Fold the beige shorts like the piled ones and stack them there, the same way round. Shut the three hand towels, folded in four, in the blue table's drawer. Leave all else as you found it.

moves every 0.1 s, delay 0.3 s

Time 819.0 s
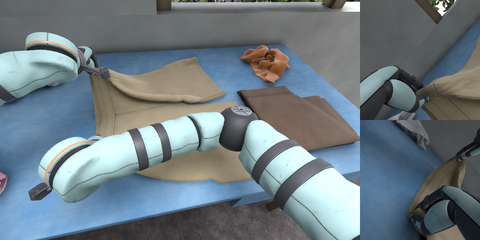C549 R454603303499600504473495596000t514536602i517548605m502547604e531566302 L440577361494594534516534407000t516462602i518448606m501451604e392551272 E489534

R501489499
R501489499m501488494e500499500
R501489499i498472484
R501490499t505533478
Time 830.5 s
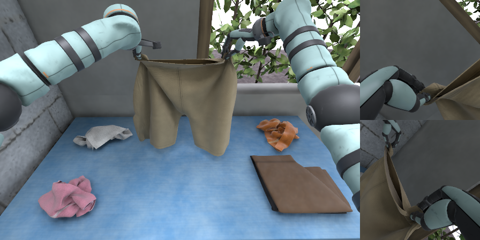C537 R540547401476594525434466567000t518539602i518551607m504538603e566540308 L463547402494590542514543411000t519463603i519449606m504453604e420535308 E500535

hold
hold
hold
hold
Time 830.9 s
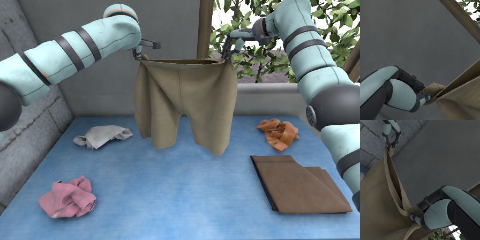C537 R540547401476594525434466567000t518539602i518551607m504538603e566540308 L463547402494590542514543411000t519463603i519449606m504453604e420535308 E500535

hold
hold
hold
hold
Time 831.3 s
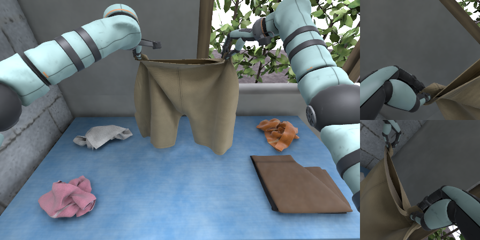C537 R540547401476594525434466567000t518539602i518551607m504538603e566540308 L463547402494590542514543411000t519463603i519449606m504453604e420535308 E500535

hold
hold
hold
hold
